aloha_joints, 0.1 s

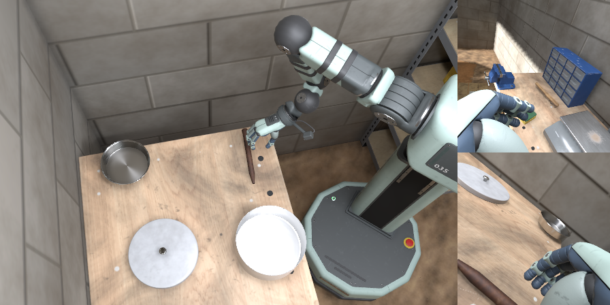R joints 161 69 -90 138 -79 35 -78, 213 -479 80, 29 1 -96, 64 -75 19, 34, tips 13 16 105, 18 62 106, 3 63 105, -10 63 102. L joints 159 39 85 135 73 -3 80, 408 63 495, 49 -73 -48, -77 -62 16, 81, tips 13 10 103, 18 -89 104, 3 -89 105, -11 -90 102. Torso joints 834. Camera 794 -263 1320, -37 -21 -91, -54 84 3
[2.776, 0.677, 1.480, 2.356, 1.280, -0.056, 1.392, 1.00, 0.013, 0.010, 0.103, 0.018, -0.089, 0.104, 0.003, -0.089, 0.105, -0.011, -0.090, 0.102, 2.807, 1.204, -1.574, 2.417, -1.376, 0.617, -1.365, 0.42, 0.013, 0.016, 0.105, 0.018, 0.062, 0.106, 0.003, 0.063, 0.105, -0.010, 0.063, 0.102, 0.834]

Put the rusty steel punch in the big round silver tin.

[2.772, 0.677, 1.478, 2.361, 1.278, -0.050, 1.395, 1.00, 0.013, 0.010, 0.103, 0.018, -0.089, 0.104, 0.003, -0.089, 0.105, -0.011, -0.090, 0.102, 2.682, 1.117, -1.351, 2.316, -1.065, 0.688, -1.047, 0.43, 0.013, 0.016, 0.105, 0.018, 0.062, 0.106, 0.003, 0.063, 0.105, -0.010, 0.063, 0.102, 0.836]
